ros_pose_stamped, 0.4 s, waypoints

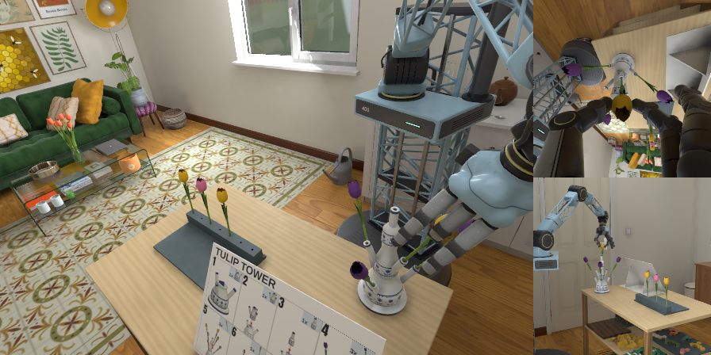R 554 511 386, -8 -39 -92, 99 3 -10, 29, tips 0 -27 175, 30 94 176, 0 25 178, -30 95 177. Base. Camera 998 709 776, -37 -76 -54, -86 50 -11
pose: {position: {x: 0.5543, y: 0.5114, z: 0.3862}, orientation: {x: 0.675, y: 0.710, z: -0.172, w: 0.108}}
gripper: {position: 0.0285}
thumb: {thumb_x: 0.0000, thumb_y: -0.0269, thumb_z: 0.1751}
index: {index_x: 0.0303, index_y: 0.0945, index_z: 0.1761}
middle: {middle_x: 0.0000, middle_y: 0.0249, middle_z: 0.1776}
ring: {ring_x: -0.0303, ring_y: 0.0950, ring_z: 0.1766}
base: {forward: 0.0000, left: 0.0000, turn_left: 0.000}

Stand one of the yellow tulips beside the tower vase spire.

pose: {position: {x: 0.5533, y: 0.5072, z: 0.3764}, orientation: {x: 0.675, y: 0.710, z: -0.172, w: 0.108}}
gripper: {position: 0.0139}
thumb: {thumb_x: 0.0000, thumb_y: -0.0134, thumb_z: 0.1708}
index: {index_x: 0.0303, index_y: 0.0952, index_z: 0.1761}
middle: {middle_x: 0.0000, middle_y: 0.0020, middle_z: 0.1695}
ring: {ring_x: -0.0303, ring_y: 0.0949, ring_z: 0.1766}
